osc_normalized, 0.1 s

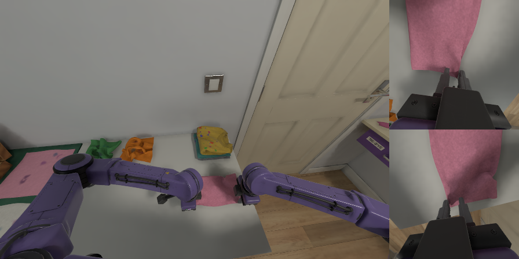R 366 -160 830, 9 2 -100, 98 18 9, 24. L 327 52 830, 9 2 -100, -98 -18 -9, 24. Base. Head 6 46. Camera 130 8 1454, 69 7 -72, 10 -100 0

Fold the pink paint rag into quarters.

[-0.014, -0.004, 0.008, 0.000, 0.000, 0.000, 0.49, -0.016, -0.002, 0.008, 0.000, 0.000, 0.000, 0.50, 0.000, 0.000, 0.000, 0.000, 0.000]
